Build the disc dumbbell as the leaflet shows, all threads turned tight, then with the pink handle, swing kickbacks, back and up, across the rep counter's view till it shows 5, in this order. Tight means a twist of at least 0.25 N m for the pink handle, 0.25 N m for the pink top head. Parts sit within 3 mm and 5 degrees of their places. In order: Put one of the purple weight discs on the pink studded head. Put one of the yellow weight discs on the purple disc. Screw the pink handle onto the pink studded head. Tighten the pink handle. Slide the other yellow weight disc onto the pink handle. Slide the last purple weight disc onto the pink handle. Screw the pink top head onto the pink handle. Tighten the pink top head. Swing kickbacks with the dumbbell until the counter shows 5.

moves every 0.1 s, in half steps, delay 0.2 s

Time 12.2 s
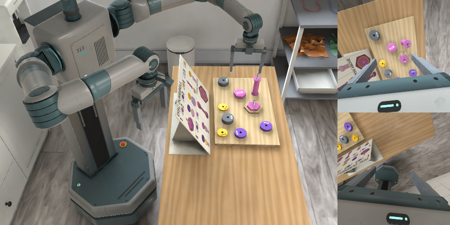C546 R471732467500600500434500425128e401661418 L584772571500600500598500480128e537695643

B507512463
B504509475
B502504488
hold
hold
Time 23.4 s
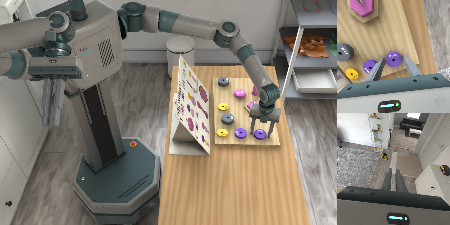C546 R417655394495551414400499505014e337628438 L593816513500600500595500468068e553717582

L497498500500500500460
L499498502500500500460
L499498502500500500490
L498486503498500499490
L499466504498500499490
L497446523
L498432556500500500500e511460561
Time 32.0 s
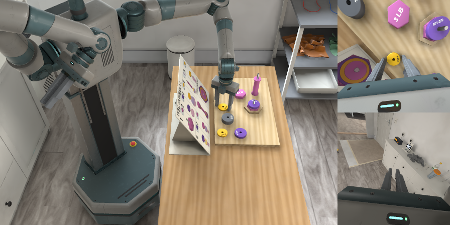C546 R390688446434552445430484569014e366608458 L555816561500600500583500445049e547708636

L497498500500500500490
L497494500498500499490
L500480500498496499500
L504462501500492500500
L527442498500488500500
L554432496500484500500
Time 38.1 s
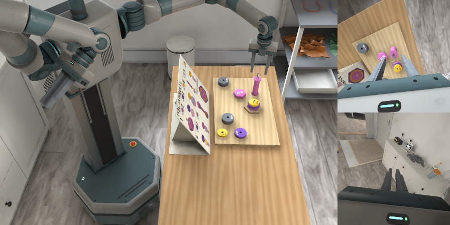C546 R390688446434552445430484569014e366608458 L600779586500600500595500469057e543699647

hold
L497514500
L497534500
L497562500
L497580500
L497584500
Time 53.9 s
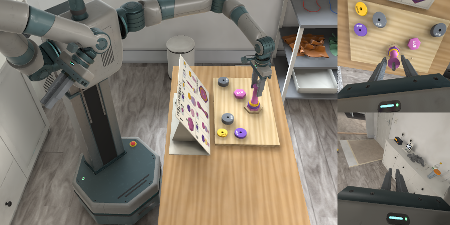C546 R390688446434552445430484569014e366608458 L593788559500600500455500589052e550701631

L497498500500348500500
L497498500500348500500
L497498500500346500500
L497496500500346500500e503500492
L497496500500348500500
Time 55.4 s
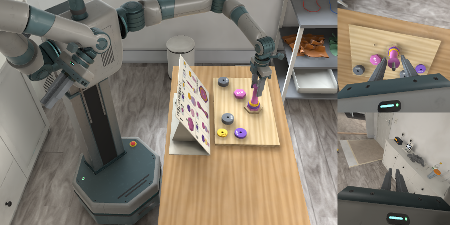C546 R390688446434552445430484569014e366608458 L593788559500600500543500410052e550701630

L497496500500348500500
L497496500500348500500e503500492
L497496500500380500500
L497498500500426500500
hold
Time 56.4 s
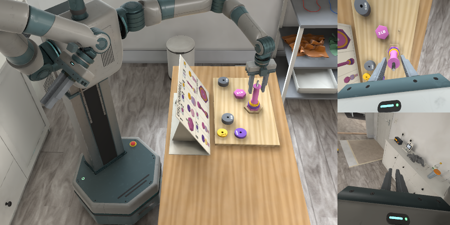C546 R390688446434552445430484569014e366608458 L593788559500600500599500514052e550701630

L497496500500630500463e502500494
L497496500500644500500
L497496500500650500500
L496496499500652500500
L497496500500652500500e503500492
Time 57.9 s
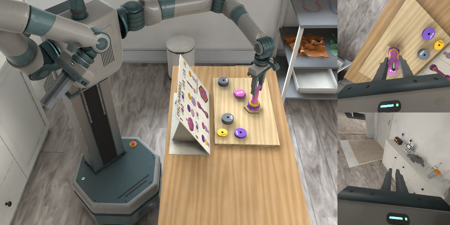C546 R390688446434552445430484569014e367607458 L593788559500600500413500450037e550701631

L497496500500652500500
L497496500500652500500e503500492
L497496500500654500500
L497496500501654498500
L497496500501654498500e503500492
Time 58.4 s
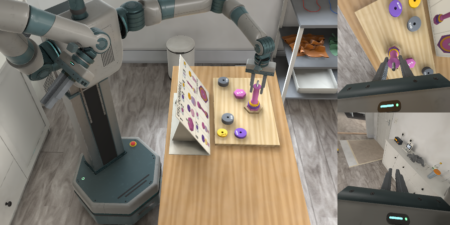C546 R390688446434552445430484569014e367608458 L593788559500600500413500549037e550701630

L497496500501652498500
L497496500500652500500
L497496500500652500500e503498492
L497496500500652500500
L497496500501652498500
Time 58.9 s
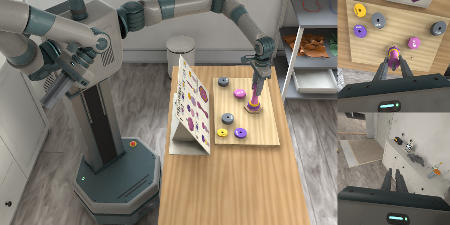C546 R390688446434552445430484569014e366608458 L593788559500600500498500600037e550701630

L497496500501620498500
L497496500500576500500
hold
hold
hold
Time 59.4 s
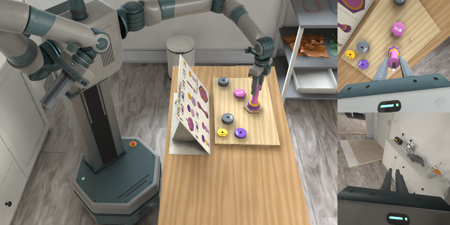C546 R390688446434552445430484569014e366608458 L593788559500600500572500570037e550701630

hold
L497496500500454500515e503498492
L497496500500408500500
L497496500501370498500
L497498500501354498500e503496492
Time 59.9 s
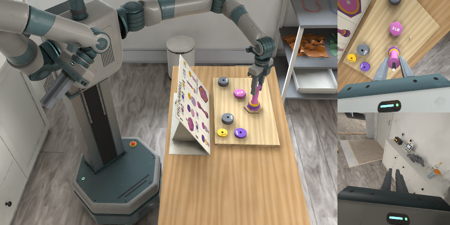C546 R390688446434552445430484569014e366608458 L593788559500600500566500575052e550701630

L497498500500350500500
L497498500498348499500
L497496500500348500500
L497496500500348500500
L497496500500348500500e503500492
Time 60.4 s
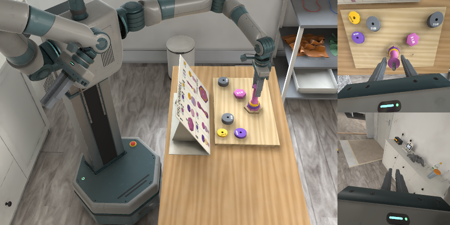C546 R390688446434552445430484569014e366608458 L593788559500600500474500597052e550701631

L497498500500346500500
L497498500500346500500
L497496500500348500500e503500492
L497496500500348500500
L497496500500348500500
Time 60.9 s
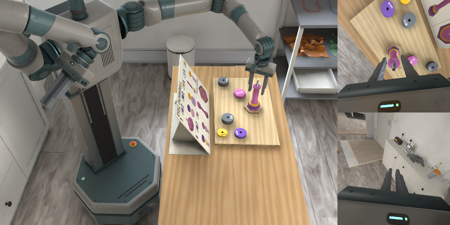C546 R390688446434552445430484569014e366608458 L593788559500600500404500526052e550701630

L496498499500348500500e503500492
L497498500500348500500
L497498500500348500500
L497496500500346500500e503500492
L497496500500346500500
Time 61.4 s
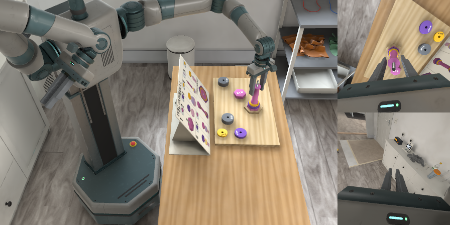C546 R390688446434552445430484569014e366608458 L593788559500600500428500430052e550701630

L497496500500346500500
L497496500500348500500e503500492
L497498500500348500500
L497498500500348500500
L497498500498348499500e501498498
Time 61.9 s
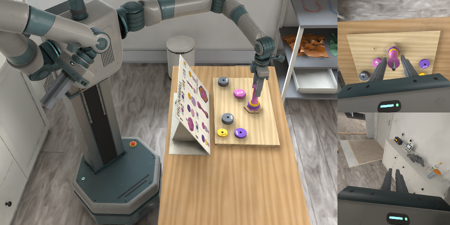C546 R390688446434552445430484569014e366608458 L593788559500600500524500403052e550701630

L497496500498348499500
L497496500500348500500
L497496500500348500500
L497498500500380500500
L497498500500426500500
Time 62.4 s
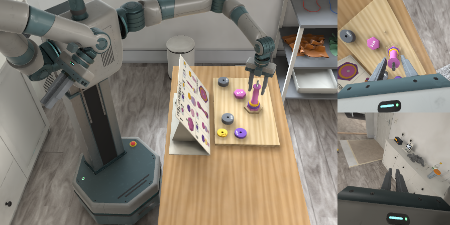C546 R390688446434552445430484569014e366608458 L593788559500600500596500471052e550701630

hold
L497496500500488500500
hold
hold
L496498499501546498460e502496494
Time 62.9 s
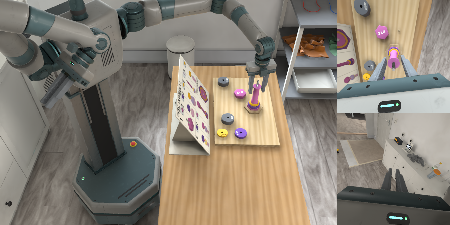C546 R390688446434552445430484569014e366608458 L593788559500600500599500514052e550702630

L496498499501592498460
L497498500500630500460
L497498500500644500490e502500494
L497498500500650500490
L497498500500652500490
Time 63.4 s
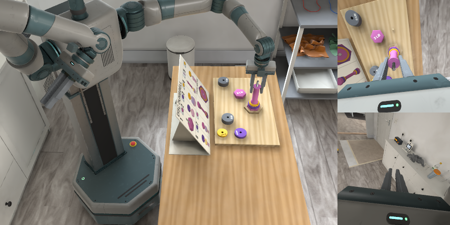C546 R390688446434552445430484569014e367608458 L593788559500600500595500468037e550701630

L497498500500654500500e503500492
L497498500500654500500
L497498500500652500500
L497498500500652500500
L497498500500652500500e503500492
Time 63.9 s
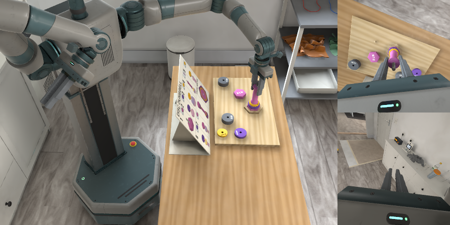C546 R390688446434552445430484569014e367607457 L593788559500600500520500402037e550701630

L497498500500654500500
L497498500500654500500
L497498500500654500500e503500492
L497498500500652500500
L497498500500652500500
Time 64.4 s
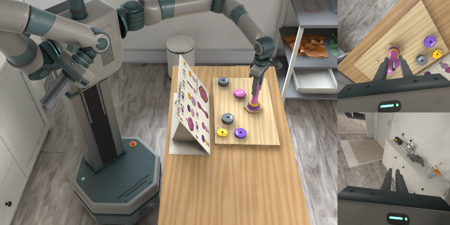C546 R390688446434552445430484569014e367607457 L593788559500600500426500433037e550701630

L497498500500652500500e503500492
L497498500500652500500
L497498500501652498500
L497498500501654498500
L497498500501654498500e503500492
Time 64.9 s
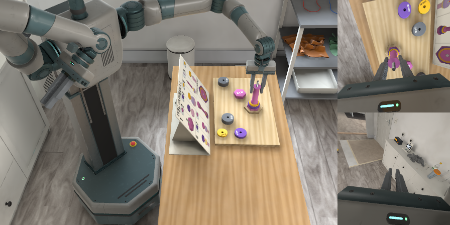C546 R390688446434552445430484569014e367607458 L593788559500600500405500530037e550701630

L497498500500654500500
L497498500500652500500
L497498500500652500500e503500492
L497498500500652500500
L497498500500654500500
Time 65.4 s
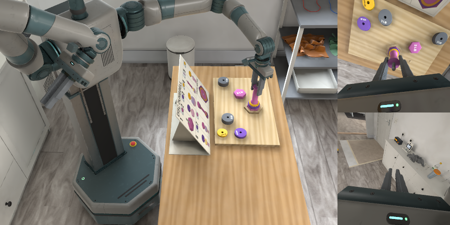C546 R390688446434552445430484569014e367607458 L593788559500600500478500597037e550701630

L497498500500652500500e502500494
L497498500500620500500
L497498500500574500500
hold
hold
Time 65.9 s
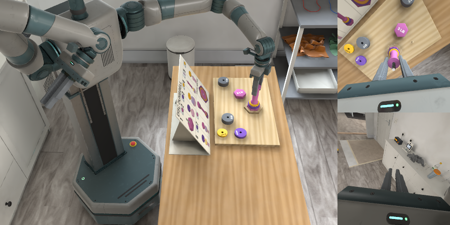C546 R390688446434552445430484569014e367607458 L593788559500600500567500574037e550701630

hold
hold
L497498500500456500515
L497498500500410500500
L497498500500374500500e501498498
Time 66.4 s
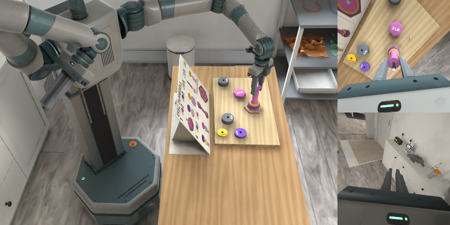C546 R390688446434552445430484569014e367607458 L593788559500600500573500568037e550701630

L497496500501358498500
L497496500501352498500
L496494499500350500500
L496496499498350499500e502500494
L497498500498350499500
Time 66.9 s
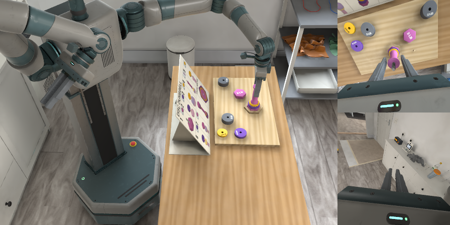C546 R390688446434552445430484569014e366608458 L593788559500600500496500600052e550701630

L497498500500350500500
L497498500500350500500e503500492
L497498500500350500500
L497496500500350500500
L497496500500350500500e503500492
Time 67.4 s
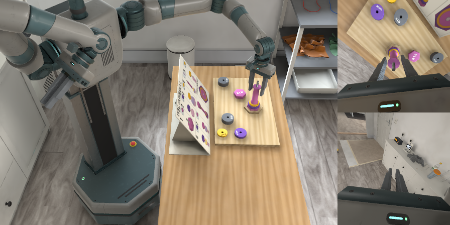C546 R390688446434552445430484569014e367607458 L593788559500600500413500549052e550701630

L497496500500352500500
L497498500500352500500
L497498500500350500500e503500492
L497498500500350500500
L497496500500350500500
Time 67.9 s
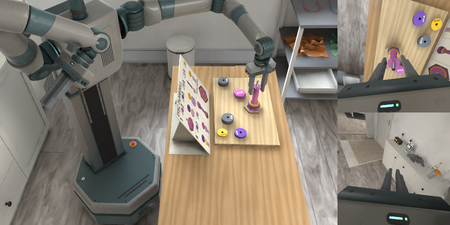C546 R390688446434552445430484569014e367607458 L593788559500600500413500452052e550701630

L497496500500350500500
L497496500500350500500e503500492
L497498500500350500500
L497498500500358500500
L497498500500396500500
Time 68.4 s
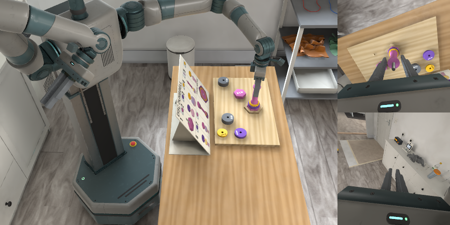C546 R390688446434552445430484569014e367608458 L593788559500600500496500400052e550701630

L497496500500440500500
hold
hold
hold
hold
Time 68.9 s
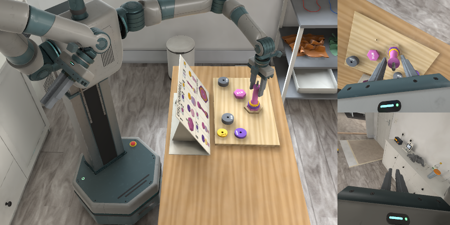C546 R390688446434552445430484569014e366608458 L593788559500600500550500413052e550702630

L497498500498544499460e501494498
L497498500498588499460
L497498500500622500463
L497498500500636500500
L497498500500642500500
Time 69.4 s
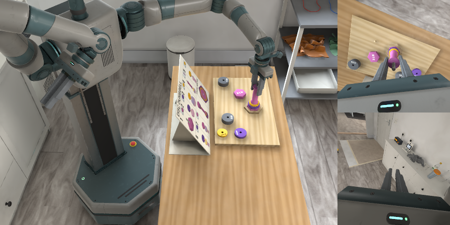C546 R390688446434552445430484569014e366608458 L593788559500600500526500403037e550701630

L497498500500644500500e502500494
L497498500500644500500
L497498500500644500500
L497498500500644500500
L497498500500640500500e501498498
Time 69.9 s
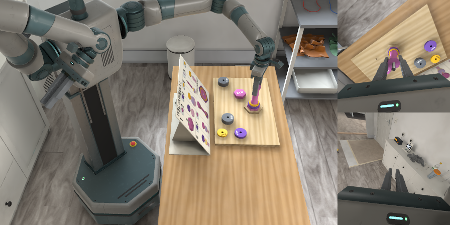C546 R390688446434552445430484569014e367607458 L593788559500600500435500424037e550701630

L497498500500624500500
L497498500500604500500
L497498500500590500500
L497498500500582500500
L497498500500578500500
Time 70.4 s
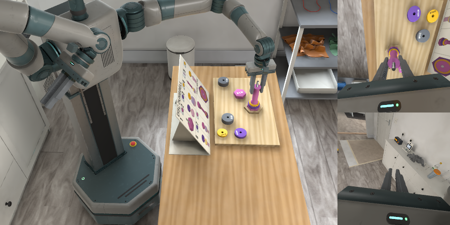C546 R390688446434552445430484569014e366608458 L593788559500600500400500499037e550701630

L497498500500578500500e502496494
L497498500500576500500
L497498500500576500500
L497498500500576500500
L497498500500578500500
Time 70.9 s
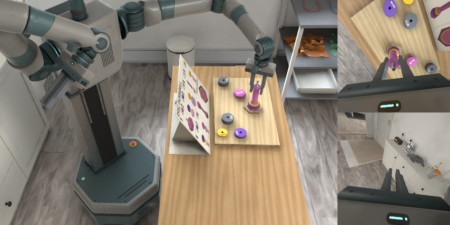C546 R390688446434552445430484569014e366608458 L593788559500600500414500551037e550701630

L497498500500578500500
L497498500500576500500
L497498500500482500500
L497496500500458500500
hold
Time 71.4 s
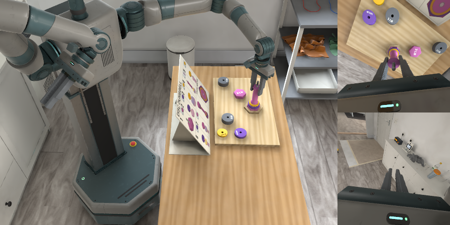C546 R390688446434552445430484569014e367608458 L593788559500600500448500586037e550702630

hold
hold
L497496500500512500500
L497496500500532500500
L497498500500550500500e503496492
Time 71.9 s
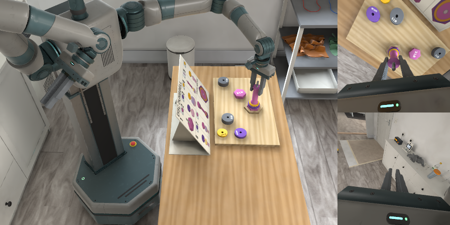C546 R390688446434552445430484569014e366608458 L593788559500600500432500573037e550702631

L498498499500554500500
L498498499500542500500
hold
L497496500500514500500
hold
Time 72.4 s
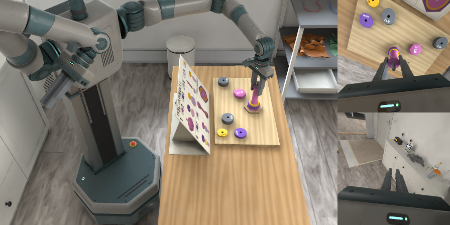C546 R390688446434552445430484569014e366608458 L593788559500600500453500588037e550701630

hold
hold
L497496500500504500514
hold
hold
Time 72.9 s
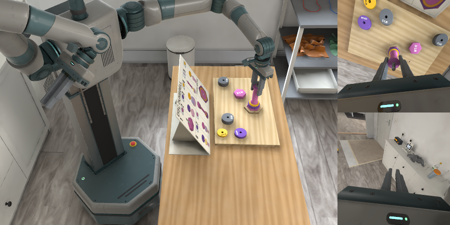C546 R390688446434552445430484569014e366608458 L593788559500600500456500590039e550701630

hold
L497494500
L496478499
L492460494501498498506
L471458473501482498500
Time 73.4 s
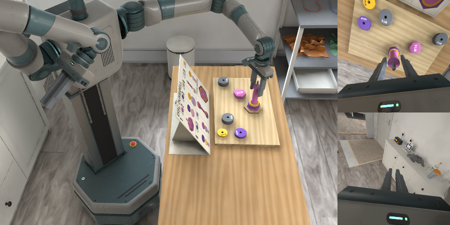C546 R390688446434552445430484569014e366608458 L593788559500600500457500590051e550701630

L444470448500462500513
L421498425500434500500
L408520413500410500506e517504445
L403534406500396500500
L405536407500390500500
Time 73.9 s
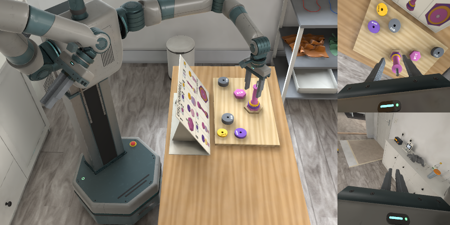C546 R390688446434552445430484569014e366608458 L583784549501600500433500574070e551701626

L405538407499386502500
L402540408499384502500
L403540406497382500500e513524414
L403542406498382499500e510526407
L410542414500388500500e507526415
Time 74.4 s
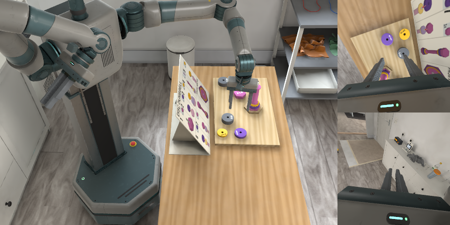C546 R390688446434552445430484569014e366608458 L565792530500600500400500506070e554704612

L420544427499396502500e503530420
L443538446499416502500
L464530468497440500500
L481520485498462499500
hold
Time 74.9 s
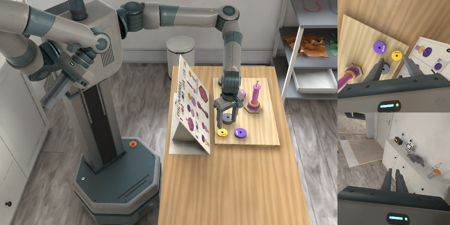C546 R390688446434552445430484569014e367608458 L552801517500600500417500444070e555709598

L494504498500492500500
hold
hold
hold
L499498502500498500500
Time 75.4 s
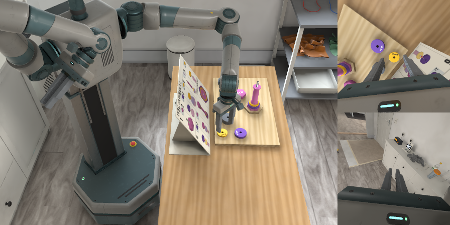C546 R390688446434552445430484569014e366608458 L551802516500600500422500437070e555710597

L498498503500482500500
L496500505500462500500
L492502507500436500500
L491504508500416500500
L491508508498400499500e498512506
L491510508500392500500e498514503
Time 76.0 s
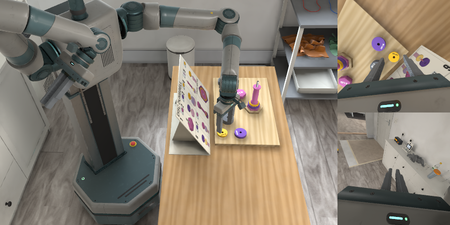C546 R390688446434552445430484569014e366608458 L550803517500600500438500421070e555711598

L492514507500386500500e499510502
L494514505500384500500
L495514504498384499500
L496514502498386499500
L496514502500394500500
